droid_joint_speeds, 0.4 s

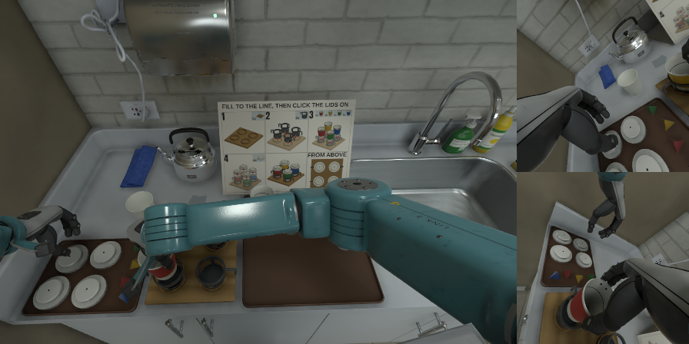R joints 58 -1 -87 89 27 -69 54, 381 149 156, 0 0 -100, 77 64 0, 63, tips 15 6 124, 24 85 126, 6 85 126. L joints 8 42 -10 112 31 -72 23, 447 338 164, 0 0 -100, -100 0 0, 32, tips 15 -23 124, 23 -70 125, 6 -70 125. Torso joints 519. Base. Head -12 47. Camera 97 -17 676, 67 -14 -73, -21 -98 0

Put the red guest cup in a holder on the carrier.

[-0.15, -0.04, -0.10, -0.21, -0.20, 0.18, 0.02, 0.36, 0.000, -0.003, 0.000, 0.000, 0.000, 0.000, 0.000, 0.000, 0.000, 0.00, 0.00, 0.00, 0.00, 0.00, 0.00, 0.00, 0.67, 0.000, 0.000, 0.000, 0.000, 0.000, 0.000, 0.000, 0.000, 0.000, 0.000, 0.000, 0.000, 0.000, 0.00, 0.00]
